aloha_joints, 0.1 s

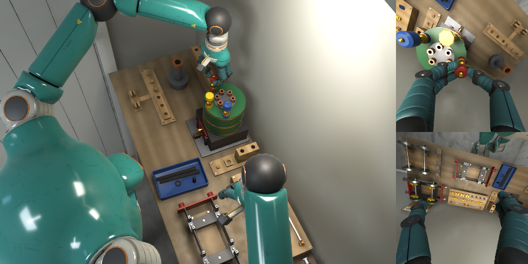R joints 126 98 -73 120 128 -109 -34, 295 -302 405, 1 -1 -100, 0 100 -1, 126, tips 0 -75 146, 12 74 147, -12 74 147. L joints 122 47 -104 75 -59 80 152, 542 117 259, 0 -1 -100, -26 96 0, 15, tips 0 16 145, 12 -15 146, -12 -16 146. Torso joints 473. Base. Camera 30 -445 1277, 31 38 -87, 80 -61 2
[2.136, 0.813, -1.810, 1.315, -1.031, 1.395, 2.649, 0.12, 0.000, 0.016, 0.145, 0.012, -0.015, 0.146, -0.012, -0.016, 0.146, 2.192, 1.714, -1.281, 2.103, 2.240, -1.900, -0.592, 1.00, 0.000, -0.075, 0.146, 0.012, 0.074, 0.147, -0.012, 0.074, 0.147, 0.473, 0.000, 0.000, 0.000]

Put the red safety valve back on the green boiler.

[2.128, 0.812, -1.813, 1.322, -1.036, 1.384, 2.652, 0.00, 0.000, 0.002, 0.139, 0.012, -0.003, 0.142, -0.012, -0.003, 0.141, 2.192, 1.714, -1.281, 2.103, 2.240, -1.900, -0.592, 1.00, 0.000, -0.075, 0.146, 0.012, 0.074, 0.147, -0.012, 0.074, 0.147, 0.473, 0.000, 0.000, 0.000]
